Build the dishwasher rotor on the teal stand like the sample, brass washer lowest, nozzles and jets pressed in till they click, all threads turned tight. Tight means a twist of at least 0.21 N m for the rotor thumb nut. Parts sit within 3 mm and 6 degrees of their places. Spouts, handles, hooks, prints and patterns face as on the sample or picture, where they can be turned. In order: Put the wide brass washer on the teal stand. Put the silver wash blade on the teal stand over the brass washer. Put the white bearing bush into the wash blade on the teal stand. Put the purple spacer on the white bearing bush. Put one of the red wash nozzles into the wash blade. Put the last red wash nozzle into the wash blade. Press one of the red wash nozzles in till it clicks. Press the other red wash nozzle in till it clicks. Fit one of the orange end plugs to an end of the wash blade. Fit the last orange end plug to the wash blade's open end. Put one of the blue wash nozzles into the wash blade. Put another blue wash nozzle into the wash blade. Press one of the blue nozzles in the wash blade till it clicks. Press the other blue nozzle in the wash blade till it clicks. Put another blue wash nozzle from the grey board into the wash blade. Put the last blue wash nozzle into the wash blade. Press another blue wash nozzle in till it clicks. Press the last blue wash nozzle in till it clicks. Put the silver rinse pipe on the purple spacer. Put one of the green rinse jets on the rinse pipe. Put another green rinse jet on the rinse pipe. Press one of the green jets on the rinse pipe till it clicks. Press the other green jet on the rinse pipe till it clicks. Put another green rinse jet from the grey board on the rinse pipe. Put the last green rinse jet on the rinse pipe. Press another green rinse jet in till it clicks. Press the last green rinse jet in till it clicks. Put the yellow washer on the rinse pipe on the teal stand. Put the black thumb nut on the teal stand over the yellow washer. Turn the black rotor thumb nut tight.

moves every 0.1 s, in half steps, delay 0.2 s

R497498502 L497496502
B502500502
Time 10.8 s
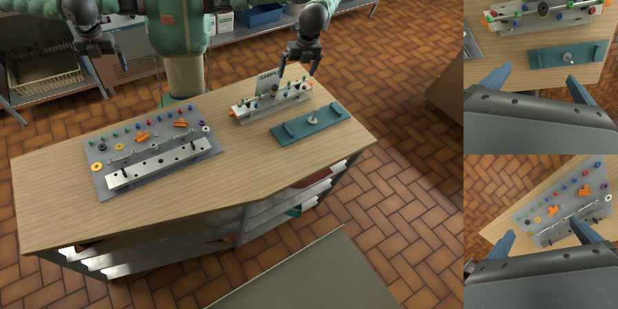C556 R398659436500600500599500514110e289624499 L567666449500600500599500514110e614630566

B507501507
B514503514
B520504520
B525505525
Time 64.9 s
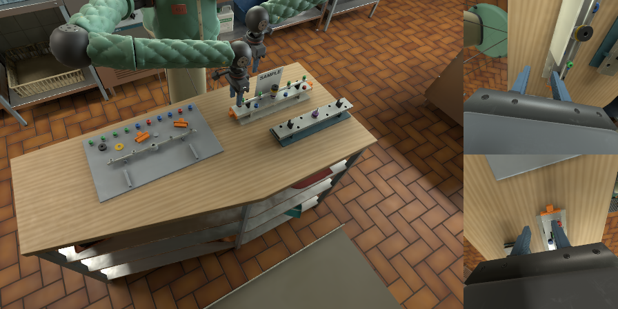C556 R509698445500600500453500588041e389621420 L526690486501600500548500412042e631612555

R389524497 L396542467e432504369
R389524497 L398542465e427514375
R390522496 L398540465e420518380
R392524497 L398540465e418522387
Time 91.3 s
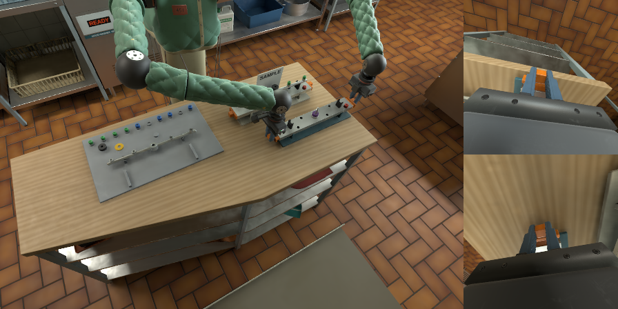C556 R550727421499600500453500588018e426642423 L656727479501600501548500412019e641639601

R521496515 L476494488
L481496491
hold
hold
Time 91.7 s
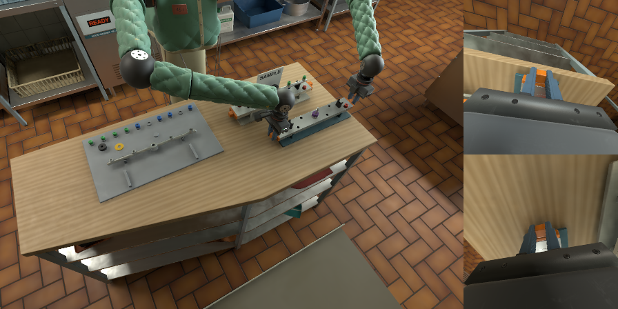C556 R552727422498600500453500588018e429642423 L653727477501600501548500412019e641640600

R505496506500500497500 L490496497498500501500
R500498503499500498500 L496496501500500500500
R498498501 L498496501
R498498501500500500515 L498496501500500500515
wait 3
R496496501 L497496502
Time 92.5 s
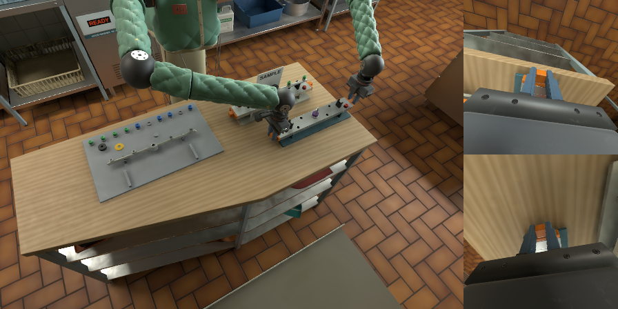C556 R552727422498600500453500588024e429642423 L653727477501600501548500412029e641640600

hold
hold
hold
hold
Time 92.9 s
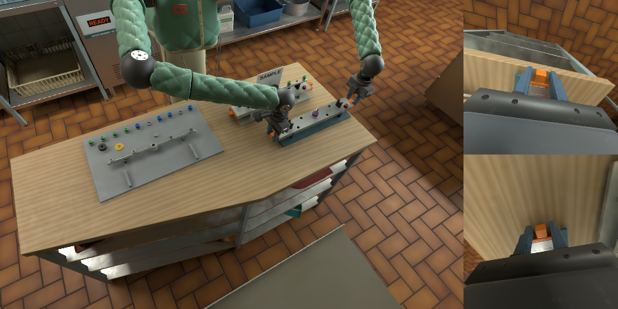C556 R552727422498600499453500588033e429642423 L653727477501600501548500412034e641640600

R497470502 L498470501
R490444503500500500508 L493442500500500500508
R460436509499500498500e474468494 L467426499
R425454515 L440430499
R400470519 L416438497e500484483
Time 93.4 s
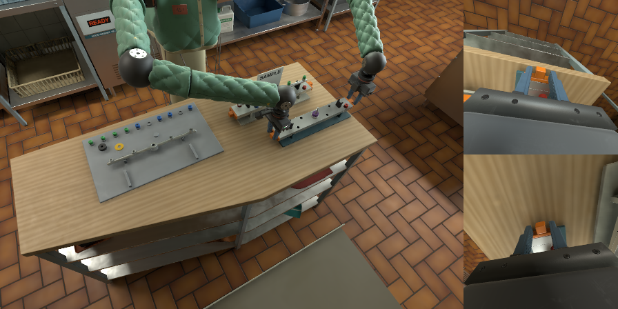C556 R552722422498600499453500588033e428639423 L653722477501600501548500412034e641639601

R389486521502500499500 L401448493e500482480
R385492522 L395454492e501484477
R387494521 L398458495e500486470
R386494524 L399456494e500480470
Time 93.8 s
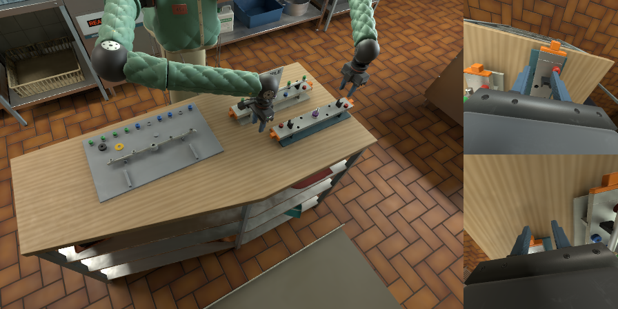C556 R533715426500600499453501588041e409633420 L637709476502600500548500412042e641636602

R384498525502500499500 L396454494500500503500
R382502524 L394454493
R380504523e397504508 L392452495
R382508522e403500513 L394454493
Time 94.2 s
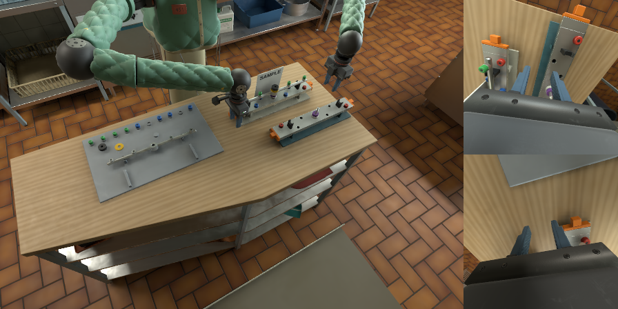C556 R509715431500600499452501588041e386631419 L615700475501600500548500412042e641633598

R383508523 L394458493e496470444
R388508522501500502500 L394470493e494470438
R388508522 L392478495e493468436
R383510523 L386488494
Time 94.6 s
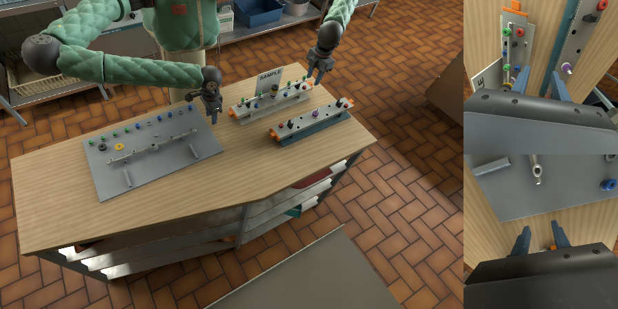C556 R484716436501600499453501588041e361630422 L592691473501600500548500412042e640628590

R383508523 L386492494
R386506524 L386498494e486478416
R388506522 L389498494e481474413
R386508524 L386498494e476472406
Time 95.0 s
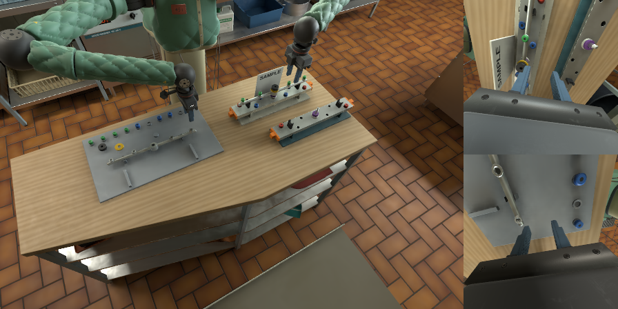C556 R460719441500600500453501588041e337633430 L569689472501600500548500412042e638622576

R389508521 L389498494e472476404
R410506519 L389504494e467478400
R432504515 L389514494e461480395
R466500508 L394526493e458490395
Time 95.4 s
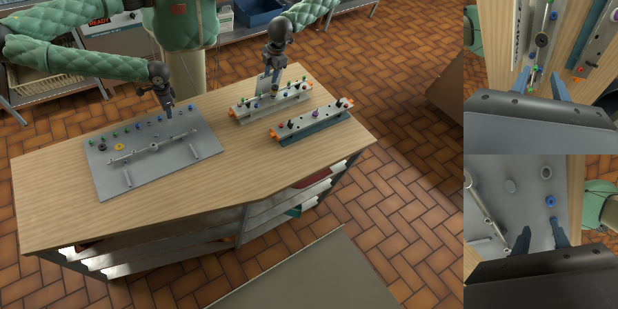C556 R436721445501600500452501588041e313635444 L545689470501600500548500412042e633616559

R490498503 L396534494e454498393
L399540494498502501500e448504392
L400544496e445508394
L400542496e438512394
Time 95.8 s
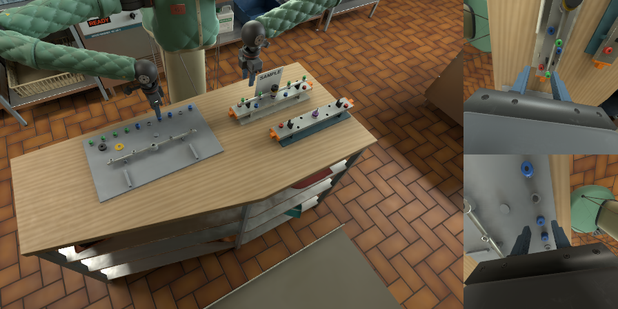C556 R427721447500600500452500588041e304637451 L522694469501600501548500412042e624612537

L397542498e433518395
L399542497e429522399
L398544495e428526401
L402542495e423526408
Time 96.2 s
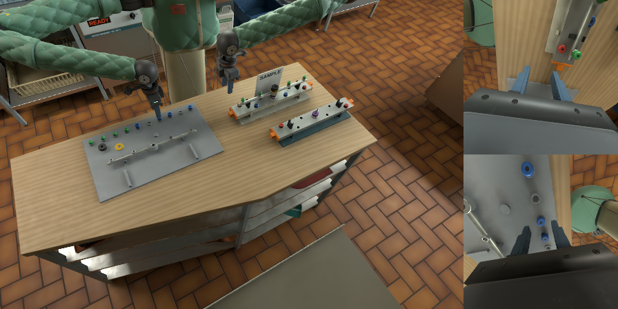C556 R427721447500600500453500588041e304637451 L500704467501600500547500412042e611613515

L403542496e418530411
L403540496e414534416
L405540495e413538422
L420534499e425532438
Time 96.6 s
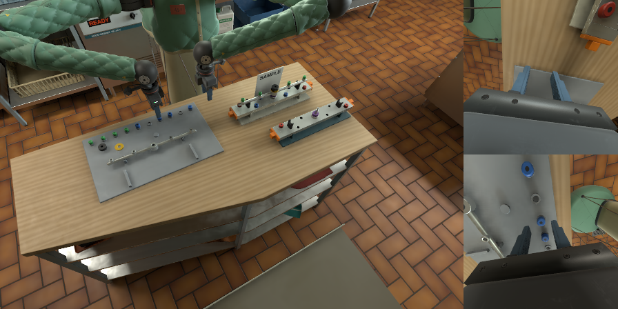C556 R427722447500600500453500588041e304637450 L478714466501600500548500412042e593618494

L443522500e448526459
L471510501e472520478
Le492512493
hold
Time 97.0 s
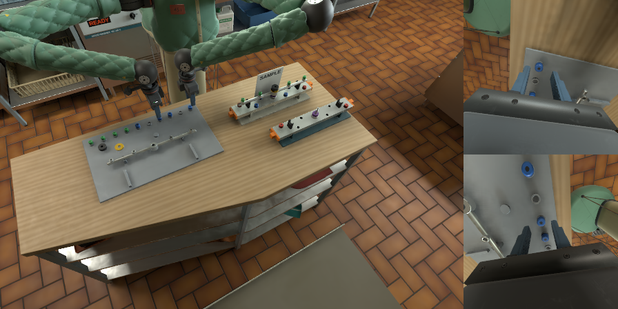C556 R427722447500600500452500588041e305637450 L461721465501600500547500412042e578623481

hold
hold
hold
R501498502 L501498502
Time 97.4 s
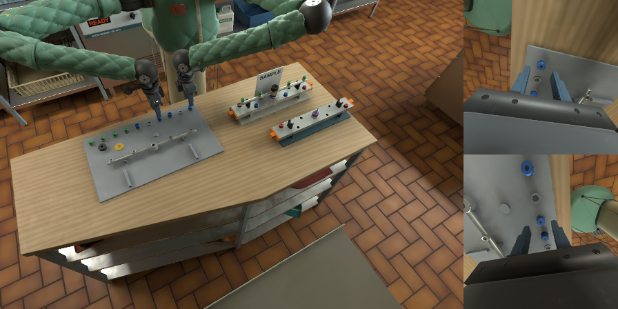C556 R427721447500600500452500588041e305637450 L460722465501600500547500412042e577623481

R504498502 L504498502
hold
hold
hold
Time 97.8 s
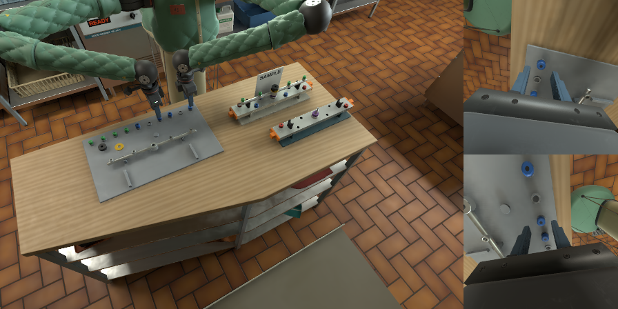C556 R427722447500600500453500588041e305637450 L460722465501600500547500412042e577624481

hold
R501516504 L502516503501500502500
R504534505 L502534503
R504542505 L502542503
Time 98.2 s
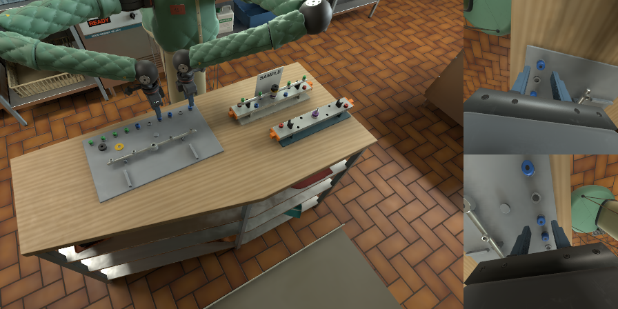C556 R427722447500600500453500588041e305637450 L460722465501600500547500412042e577624481

R502534503 L501532502
R500522503 L500520503
R501510504 L500510503
hold
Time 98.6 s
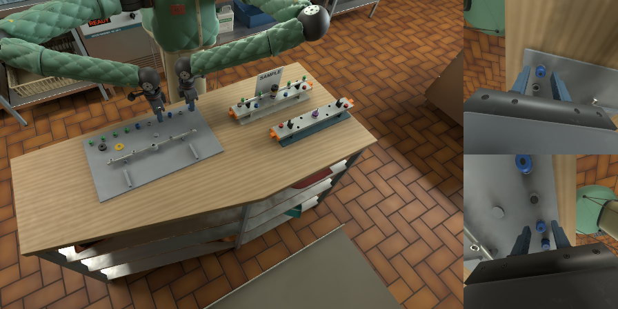C556 R427730447500600500453500588041e306641449 L461730465500600501547501412042e577629480

hold
R501496502500500500460 L502496503498500501460
R501496502500500500460 L502498503500500500460
R501496502500500500460 L501498502500500500460e499500498
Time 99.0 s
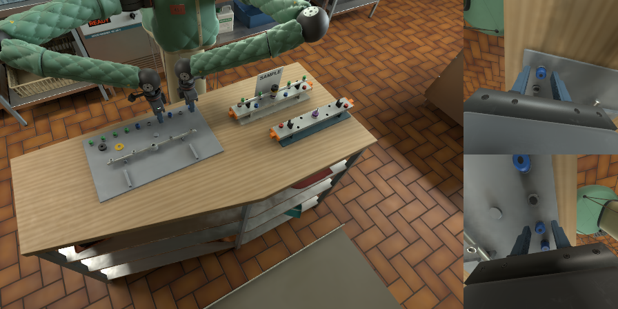C556 R427731447500600500453500588041e307641448 L460731465500600500547500412042e577631479

R501498502500500500462e506494495 L500498503500500500466
Re506494495
hold
L501498502
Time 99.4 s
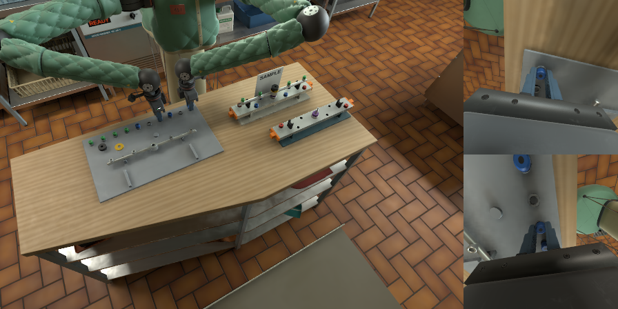C556 R427731447500600500453500588018e307641448 L460731465500600500547500412018e577630479

hold
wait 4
R500472503 L501470502
R502444503 L504442502
R512426503 L512424503
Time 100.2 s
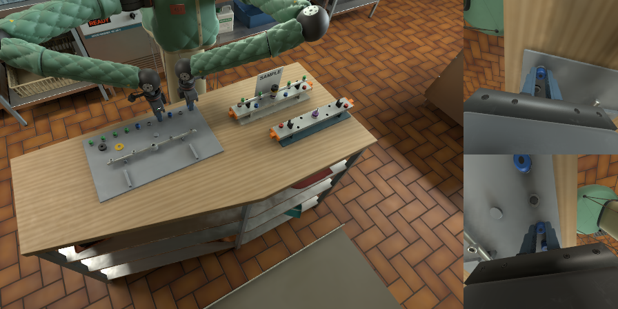C556 R427731447500600500453500588018e307640448 L460731465500600500547501412018e576630479

R530424503 L526420506e531454529
R564440503e563466457 L560432504
R596462502e596470435 L588446502
R612476500e613478430 L606456502
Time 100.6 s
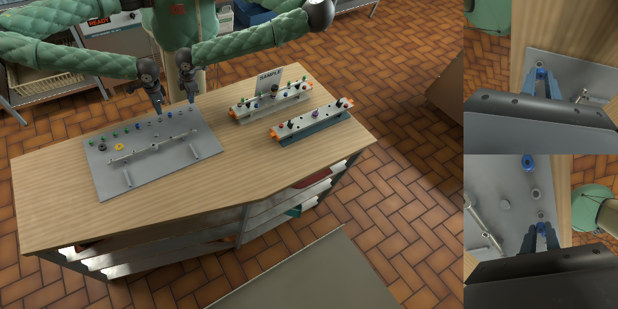C556 R430718447501600500453500588018e307635448 L463718465500600500547500412018e581621484

R612480500e613486438 L607458504
R605480505500500500500e612486446 L601458506
R605478505e615488451 L600456504
R607478504e617490457 L602456505
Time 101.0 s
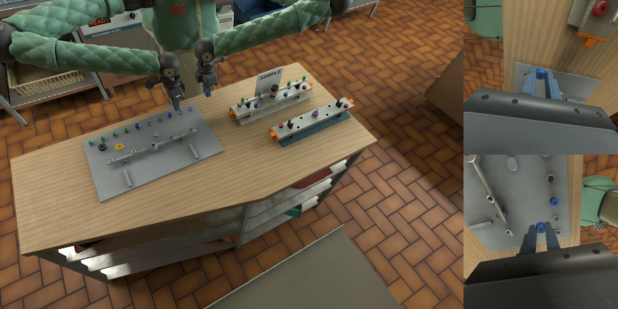C556 R452712447500600500453499588018e330629434 L484708465499600500547501412018e599615500

R607480504e615492464 L602458505
R608480503e614492469 L604458503
R610480502e614498474 L603458502
R607478501e612498480 L601460503
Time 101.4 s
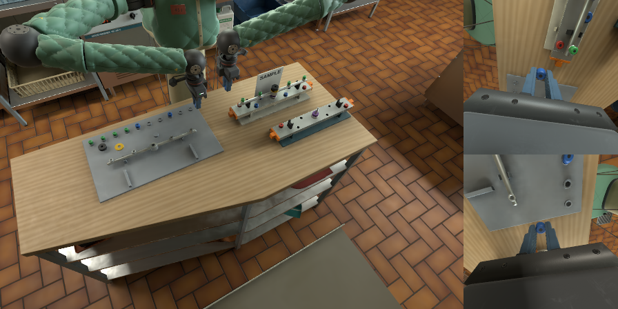C556 R474708447499600500453499588018e354625425 L505699465499600500547501412018e615612520

R606478502e611496486 L601458503
R603480502e607500491 L600464504
R606480502e610502494 L603470502
R607486501e610504499 L606480502
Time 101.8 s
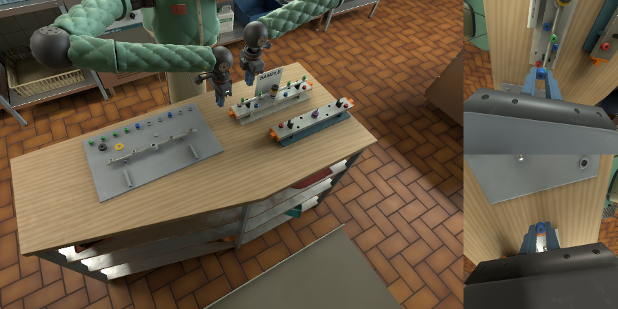C556 R498704447499600500453499588018e378623421 L528690466499600500547501412018e626613541

R607494501 L607488504
R603502502 L606494502
R604508501 L607496501e520526562
R604514501 L608502503e516522560
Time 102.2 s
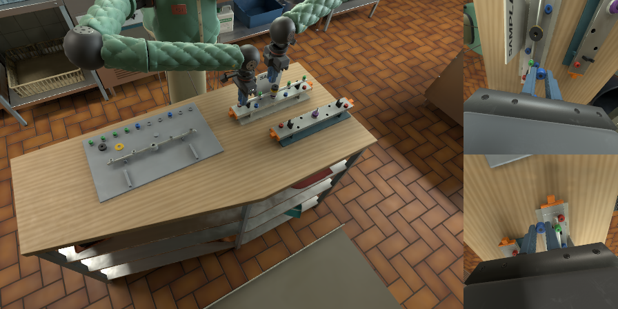C556 R522702447499600500453499588018e401622421 L551686466499600500547501412018e634617560

R606514502 L607508504e513526552
R606516502 L604522503e512534543
R604514501 L598534503e509532533
R604516501 L596546502e508528531
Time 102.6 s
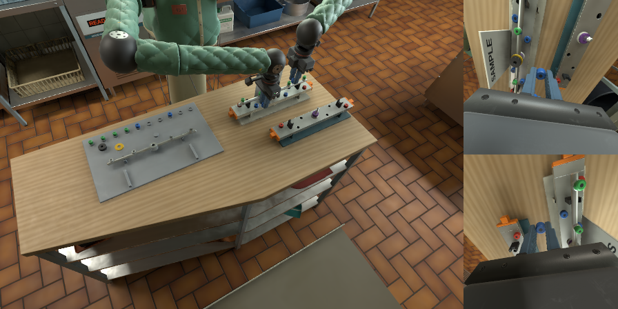C556 R545705447499600501453499588018e423626423 L575687466499600501547501412018e638622575

R606516499 L593548502
R602516500e609534544 L591548503
R600514501e608532550 L594550503
R580510501e590528546 L594550503
